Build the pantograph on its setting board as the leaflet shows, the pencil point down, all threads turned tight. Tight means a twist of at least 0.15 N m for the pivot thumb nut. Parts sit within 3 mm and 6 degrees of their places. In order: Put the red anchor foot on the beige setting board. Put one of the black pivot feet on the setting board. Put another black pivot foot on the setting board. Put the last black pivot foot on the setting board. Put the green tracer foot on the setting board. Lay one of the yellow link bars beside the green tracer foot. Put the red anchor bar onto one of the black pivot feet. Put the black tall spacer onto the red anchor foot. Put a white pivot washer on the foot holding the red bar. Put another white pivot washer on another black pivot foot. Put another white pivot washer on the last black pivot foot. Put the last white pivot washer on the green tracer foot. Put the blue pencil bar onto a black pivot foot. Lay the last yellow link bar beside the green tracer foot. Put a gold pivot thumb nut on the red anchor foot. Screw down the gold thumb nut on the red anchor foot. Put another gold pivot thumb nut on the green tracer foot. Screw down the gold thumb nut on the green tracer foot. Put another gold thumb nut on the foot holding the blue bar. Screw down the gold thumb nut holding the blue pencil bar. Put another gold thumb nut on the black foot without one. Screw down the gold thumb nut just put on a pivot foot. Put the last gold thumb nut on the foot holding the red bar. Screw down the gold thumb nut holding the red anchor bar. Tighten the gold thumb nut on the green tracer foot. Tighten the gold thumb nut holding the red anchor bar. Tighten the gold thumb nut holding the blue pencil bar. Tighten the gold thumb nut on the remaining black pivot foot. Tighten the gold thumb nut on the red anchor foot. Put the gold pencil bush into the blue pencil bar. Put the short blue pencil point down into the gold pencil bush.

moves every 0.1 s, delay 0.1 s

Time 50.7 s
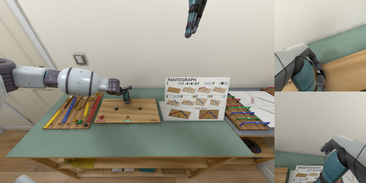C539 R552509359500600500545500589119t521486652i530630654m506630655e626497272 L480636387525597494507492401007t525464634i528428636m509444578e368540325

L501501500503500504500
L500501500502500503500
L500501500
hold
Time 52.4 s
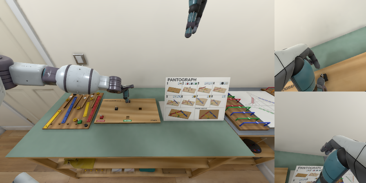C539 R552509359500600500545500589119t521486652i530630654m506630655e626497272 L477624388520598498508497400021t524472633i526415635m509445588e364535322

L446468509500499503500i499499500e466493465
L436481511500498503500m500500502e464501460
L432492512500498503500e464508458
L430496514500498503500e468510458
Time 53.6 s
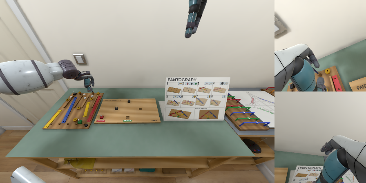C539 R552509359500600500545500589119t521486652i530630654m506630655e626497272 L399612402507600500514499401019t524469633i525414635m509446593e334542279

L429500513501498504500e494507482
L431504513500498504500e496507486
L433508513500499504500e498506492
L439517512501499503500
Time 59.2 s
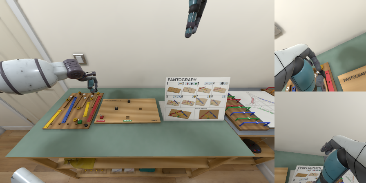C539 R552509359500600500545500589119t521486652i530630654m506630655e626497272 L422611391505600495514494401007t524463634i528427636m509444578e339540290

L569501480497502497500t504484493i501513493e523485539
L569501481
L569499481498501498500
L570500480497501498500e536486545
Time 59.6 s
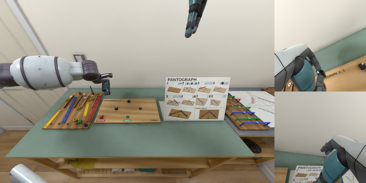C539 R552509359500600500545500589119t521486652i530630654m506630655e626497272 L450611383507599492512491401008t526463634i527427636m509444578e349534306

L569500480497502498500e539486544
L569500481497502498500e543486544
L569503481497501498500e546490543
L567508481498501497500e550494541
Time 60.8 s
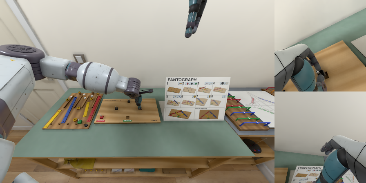C539 R552509359500600500545500589119t521486652i530630654m506630655e626497272 L503630368512598484507484402007t526463634i527427636m509444578e389535339

hold
hold
hold
hold
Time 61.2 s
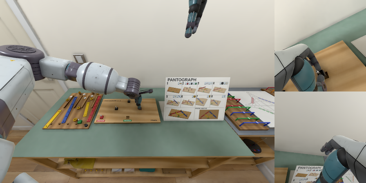C539 R552509359500600500545500589119t521486652i530630654m506630655e626497272 L502630368513598485507484402007t526463634i527427636m509444578e388535339

hold
L500499500
hold
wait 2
L501502500499503499500
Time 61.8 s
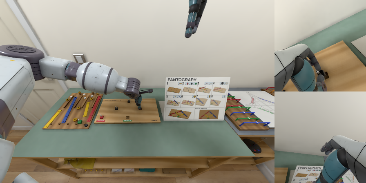C539 R552509359500600500545500589119t521486652i530630654m506630655e626497272 L502630368513598485507484402007t526463634i527427636m509444578e388535339

L502503501499507498500
L502505501499509497500t500484492
L502505501499509497500
L502507500499507498500
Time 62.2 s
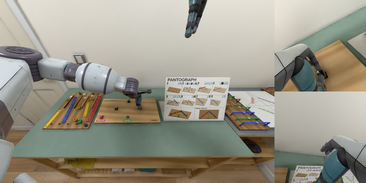C539 R552509359500600500545500589119t521486652i530630654m506630655e626497272 L503631368514597482496482402007t525463634i527427636m509444578e386536338

L502507500499506498500
L500507501
L498505502
L498503502500500500500e500497500
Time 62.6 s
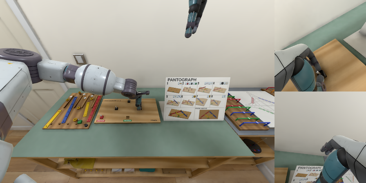C539 R552509359500600500545500589119t521486652i530630654m506630655e626497272 L503634368514597480490481402007t524463634i527427636m509444578e385538337

L499501502501500501500
L500500502502500502500
L500501501503500503500
L500502501504500504500t502485494i502510495
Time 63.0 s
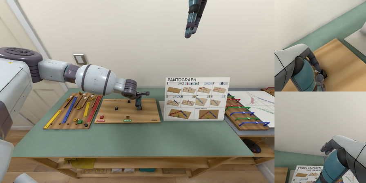C539 R552509359500600500545500589119t521486652i530630654m506630655e626498272 L503634369512598482491483402003t524461633i528432633m509444578e386537338

L500502501504500504500
L501502501503500504500i502509496
L501503501503500503500
L501504501504500504500
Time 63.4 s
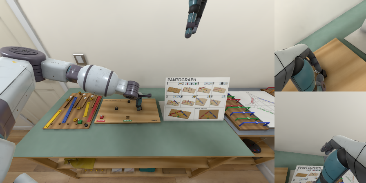C539 R552509359500600500545500589119t521486652i530630654m506630655e626498272 L503635369507599487491487401002t525461634i528432634m509444578e389537340

L501504501504500504500
L501505501504500504500
L501505501504500504500
L502506500504499505500
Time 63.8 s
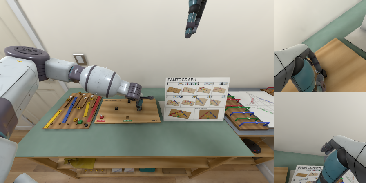C539 R552509359500600500545500589119t521486652i530630654m506630655e626498272 L503635369503600492491492401002t525461634i529432634m509444578e392537341

L502506500504499505500
hold
hold
hold
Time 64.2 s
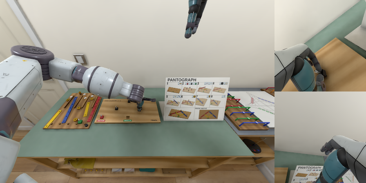C539 R552509359500600500545500589119t521486652i530630654m506630655e626498272 L504635368499600495493495400002t525461634i529433633m509444578e395537343

hold
L500501501
L500496501e500495500
L500492501e501491500
L501489501e501491500
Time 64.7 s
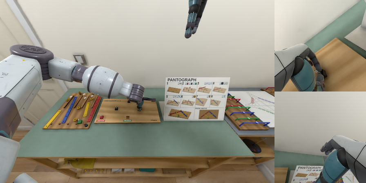C539 R552509359500600500545500589119t521486652i530630654m506630655e626497272 L503633368498600495493495400002t524460634i529432634m509444578e395535342

L500491500e498497499
Lt502483491i501511495e498499499
hold
hold
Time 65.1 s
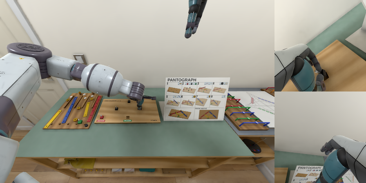C539 R552509359500600500545500589119t521486652i530630654m506630655e626498272 L504631369498600496493495400001t524460634i528432634m509444578e395534342

hold
hold
L500501500498498500500
L500503500495495501500
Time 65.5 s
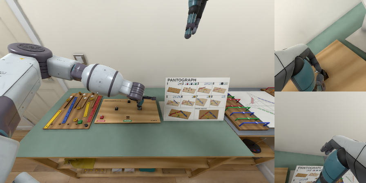C539 R552510359500600500545500589119t521486652i530630654m506630655e626498272 L504632368498600495493495400001t524460634i528432635m509444578e395534342

L500504500493494501500
L500504501493494500500
L500505501495495500500
L500507500496496500500
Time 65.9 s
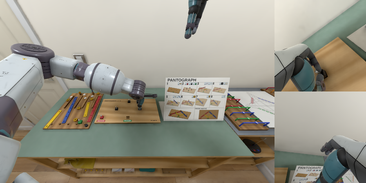C539 R552510359500600500545500589119t521486652i530630654m506630655e626498272 L504633368499599486501486401001t524460634i528432635m509444578e396535343

L498506501
L497504502
L497503502501500501500
L498503502502500502500t503483491i502510496
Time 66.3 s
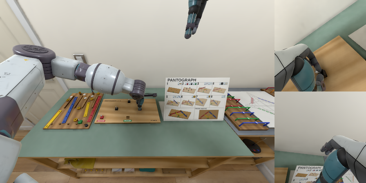C539 R552510359500600500545500589119t521486652i530630654m506630655e626498272 L503635369499599484503484401001t524460634i528432635m509444578e397536343

L499503502503500503500
L499503502503500503500
L499503501503500503500e510496504
L500503501503500504500
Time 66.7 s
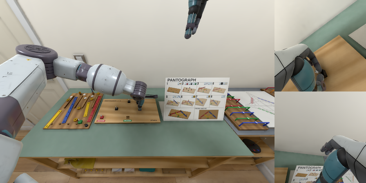C539 R552509359500600500545500589119t521486652i530630654m506630655e626498272 L503635368495599488504488401001t525460634i528433635m509444578e399535344

L500503501504500504500
L500502502504500504500
L499503501504500504500
L500504501504500504500
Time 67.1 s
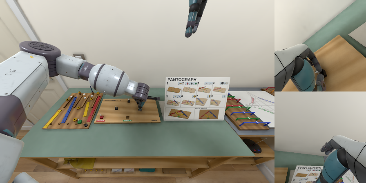C539 R552508359500600500545500589119t521486652i530630654m506630655e626497272 L503634368490599493504493400001t525460635i528433635m509444578e403534346

L500504501504499504500
L500504501504500504500
L500504501504500504500
L500504501503500504500
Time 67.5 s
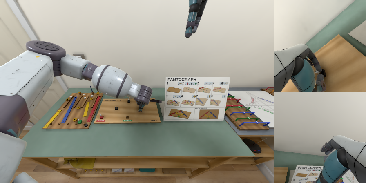C539 R552509359500600500545500589119t521486652i530630654m506630655e626497272 L503635368485599498504499400001t525460635i528433635m509444578e407534347

L500503501502500503500
hold
hold
L499503502500499500500t502486493i501507497
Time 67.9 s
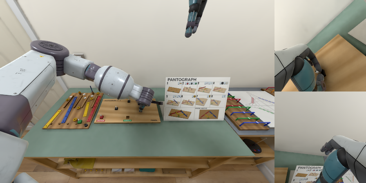C539 R552509359500600500545500589119t521486652i530630654m506630655e626497272 L504635368483599500504500400001t525460635i528433635m509444578e409534348

Lt500495498i500503499
Lt500501500i500499500
hold
Lt500501500
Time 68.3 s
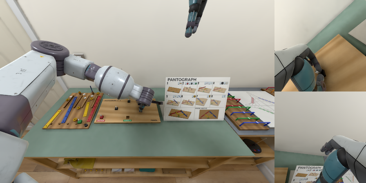C539 R552509359500600500545500589119t521486652i530630654m506630655e626497272 L504635368483599500505500400003t525462635i528433634m509444578e409534348

L499500500t500501500i499497501
L499491500t500503499i499495501
L496480499500502500500t500506499i498488501m500501504e492487496
L486469496500506500500t500507500i499487500m500502509e473481489
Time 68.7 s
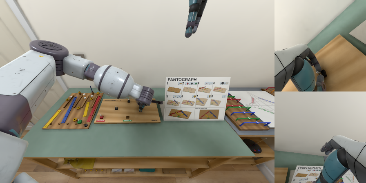C539 R552509359500600500545500589119t521486652i530630654m506630655e626497272 L503632368483599500504500400008t525465634i527428635m509444579e408532347

L472466492500511499500t499508500i498487500m500502509e453479480
L457471489499517498500t499505499m500501509e432484468
L448481485499521498500t500501499m500500506e420495457
L446487485499521498500t500498499e415505448
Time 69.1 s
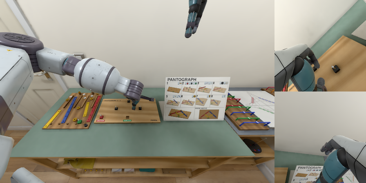C539 R552509359500600499545501589119t521486652i530630654m506630655e626497272 L488620363485599503483500401020t524471633i526415635m509446591e384525335

L448492486499521497500t500498500i500499500m500499502e420509441
L449500485498520498500e425513437
L450500487498520498500e430516431
L451499487498520498500
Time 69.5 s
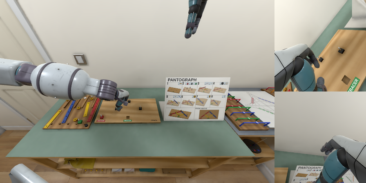C539 R552509359500600500545500589119t521486652i530630654m506630655e626498272 L468619358488599506456500410019t524470633i526414635m509445592e354531311

L452501487498520497500
L452501487498520497500
L453501487498519498500
L455500488498518499500
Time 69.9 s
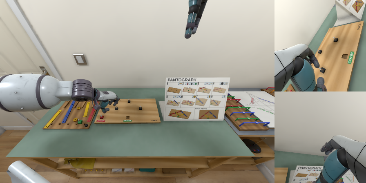C539 R552509359500600500545500589119t521486652i530630654m506630655e627498272 L450619353493600507433500425019t524469633i526414635m509445592e335544281

L457500489498518499500
L457500490497518499500
L456500489497518499500
L454501489497518499500
